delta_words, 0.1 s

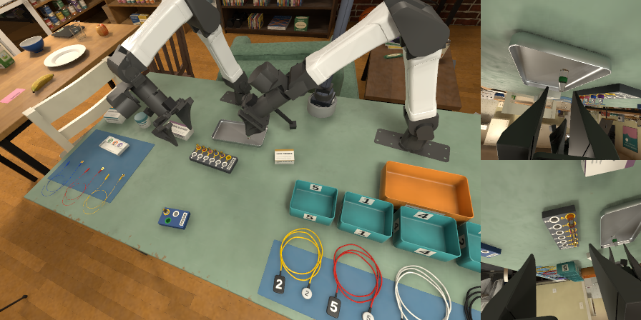R -257 510 502, 52 81 -28, 46 1 89, 75. L -41 561 547, -73 67 14, -18 0 -98, 34. Camera 1405, -11 79 60, 99 13 0

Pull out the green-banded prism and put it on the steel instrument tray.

R right 0 tipaway 0 L right 11 up 33 near 2 tipaway 0
